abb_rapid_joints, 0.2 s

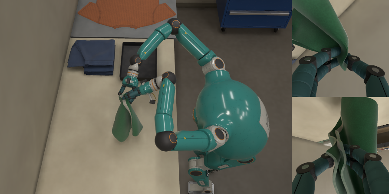R joints 149 62 -112 99 -13 28 38, 557 54 211, 14 83 -54, -97 22 9, 1, tips 0 -10 146, 12 7 147, -12 8 148. L joints 155 65 -78 119 72 -104 -46, 532 125 366, 85 20 -49, 21 73 65, 1, tips 0 11 147, 12 -6 147, -12 -7 147. Torso joints 338. Base. Camera 306 1023 1651, 8 -58 -81, -99 -14 0
T_ROB_R: MoveAbsJ [149.2,62.0,-111.9,98.8,-13.3,27.6,38.1], vmax, fine, tool0;
T_ROB_R: g_MoveTo 0.7;
T_ROB_R: Set_thumb [0.0,-10.2,146.2];
T_ROB_R: Set_index [11.5,7.2,147.5];
T_ROB_R: Set_middle [-11.5,8.0,147.9];
T_ROB_L: MoveAbsJ [155.4,64.5,-77.7,118.8,71.6,-104.0,-45.7], vmax, fine, tool0;
T_ROB_L: g_MoveTo 1.0;
T_ROB_L: Set_thumb [0.0,11.2,146.7];
T_ROB_L: Set_index [11.5,-6.4,146.7];
T_ROB_L: Set_middle [-11.5,-7.2,146.8];
Set_torso [337.7];
Set_base [0.0,0.0,0.0];

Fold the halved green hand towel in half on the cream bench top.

T_ROB_R: MoveAbsJ [146.6,61.0,-108.9,91.8,-11.5,39.6,35.6], vmax, fine, tool0;
T_ROB_R: g_MoveTo 0.0;
T_ROB_R: Set_thumb [0.0,8.0,137.1];
T_ROB_R: Set_index [11.5,-7.4,140.8];
T_ROB_R: Set_middle [-11.5,-7.4,140.5];
T_ROB_L: MoveAbsJ [155.1,64.8,-77.4,118.9,71.7,-103.8,-44.8], vmax, fine, tool0;
T_ROB_L: g_MoveTo 0.0;
T_ROB_L: Set_thumb [0.0,-7.2,138.0];
T_ROB_L: Set_index [11.5,5.9,141.4];
T_ROB_L: Set_middle [-11.5,4.6,141.5];
